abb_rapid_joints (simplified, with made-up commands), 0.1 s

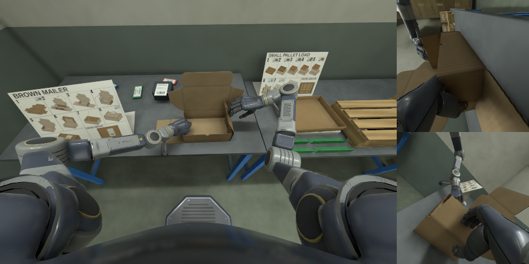R joints 23 46 -6 53 68 -109 -99, 539 -195 121, 10 43 -90, -10 90 42, 51, tips 15 14 124, 21 79 125, 4 80 125, -12 82 122, -27 83 109. L joints 49 64 -124 90 -51 -15 55, 544 80 38, 82 -1 -57, -5 99 -9, 0, tips 13 -41 123, 23 -53 125, 7 -54 124, -10 -43 56, -22 -42 51. Torso joints 580. Base. Head 0 57. Camera 101 -1 647, 54 0 -84, 0 -100 0
T_ROB_R: MoveAbsJ [23.4,46.1,-5.9,52.6,67.8,-109.2,-99.0], v10, fine, tool0;
T_ROB_R: g_MoveTo 50.8;
T_ROB_R: Set_thumb [15.0,13.6,124.3];
T_ROB_R: Set_index [20.7,78.8,125.2];
T_ROB_R: Set_middle [4.2,80.0,125.3];
T_ROB_R: Set_ring [-12.1,81.5,121.6];
T_ROB_R: Set_little [-27.4,83.0,109.1];
T_ROB_L: MoveAbsJ [49.3,64.0,-123.6,90.1,-51.1,-15.3,54.5], v10, fine, tool0;
T_ROB_L: g_MoveTo 0.0;
T_ROB_L: Set_thumb [12.9,-41.2,123.4];
T_ROB_L: Set_index [23.3,-53.5,124.8];
T_ROB_L: Set_middle [6.5,-54.4,124.4];
T_ROB_L: Set_ring [-9.7,-42.7,55.6];
T_ROB_L: Set_little [-21.8,-42.0,51.2];
Set_torso [579.6];
Set_base [0.0,0.0,0.0];
Set_head [-0.1,57.3];

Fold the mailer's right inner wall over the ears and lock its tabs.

T_ROB_R: MoveAbsJ [21.1,42.1,-4.5,53.7,70.4,-104.9,-105.3], v200, fine, tool0;
T_ROB_R: g_MoveTo 52.1;
T_ROB_R: Set_thumb [15.1,13.5,124.3];
T_ROB_R: Set_index [20.7,80.5,125.3];
T_ROB_R: Set_middle [4.2,80.8,125.3];
T_ROB_R: Set_ring [-12.1,81.4,121.6];
T_ROB_L: MoveAbsJ [50.3,61.4,-123.1,88.9,-54.5,-14.5,54.2], v150, fine, tool0;
T_ROB_L: Set_thumb [17.4,-57.1,117.4];
T_ROB_L: Set_index [21.8,-46.1,121.9];
T_ROB_L: Set_middle [5.4,-47.5,121.4];
T_ROB_L: Set_ring [-9.8,-42.9,55.2];
T_ROB_L: Set_little [-21.5,-42.0,51.3];
Set_base [-0.1,0.0,0.0];
